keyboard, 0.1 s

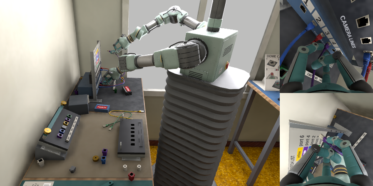R -186 426 1403, -81 58 1, 58 81 -10, 16, tips 0 28 100, 8 5 146, -8 5 147. L -240 625 1286, -78 62 1, -62 -78 3, 28, tips 0 -29 102, 14 -8 145, -18 -11 147. Base. Camera 697, 2 48 88, 100 -5 0

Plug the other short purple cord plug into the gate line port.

R> f3 s6 z3 L> d8 r6 z3
